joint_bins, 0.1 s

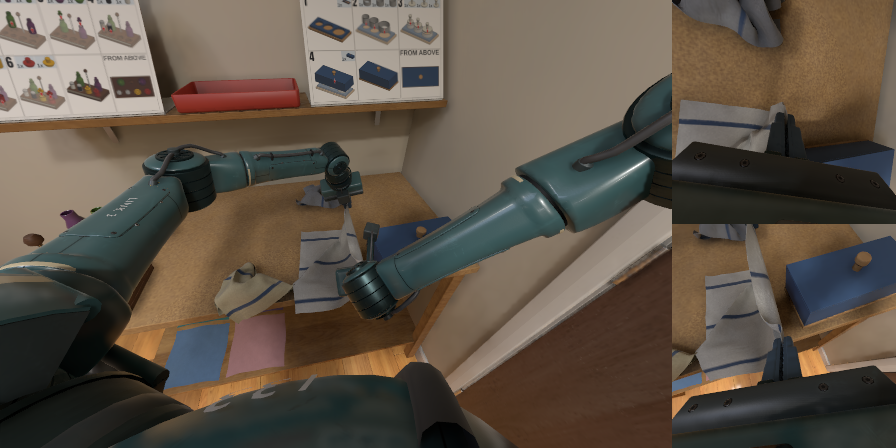R joints 113 -8 -128 113 -129 63 -65, 423 63 158, 67 12 -73, 36 -92 17, 2. L joints 85 29 -95 68 74 -60 68, 661 179 156, 43 -7 -90, 35 -91 24, 2. Torso joints 400. Base. Head 19 41. Camera 109 27 576, 71 24 -66, 32 -95 0

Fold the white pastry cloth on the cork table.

124 126 133 125 129 137 124 1 127 134 130 131 132 131 120 0 127 128 128 128 128 128
